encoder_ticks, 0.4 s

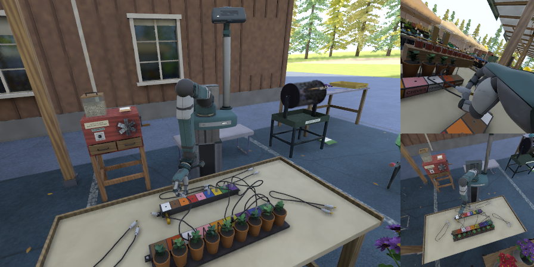R joints 25 64 120 -71 25, 559 -202 100, 58 1 -81, 61 -67 43, 2, tips 18 34 106, 18 57 108, 6 45 62. Torso joints 792. Base. Camera 1317 -181 712, -93 10 -37, 13 99 -5
2333,2774,3417,1241,2337,2,18,34,106,18,57,108,6,45,62,792,0,0,2048

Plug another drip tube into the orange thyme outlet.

2308,2728,3379,1396,2007,0,18,44,102,21,47,101,6,45,62,792,0,0,2048
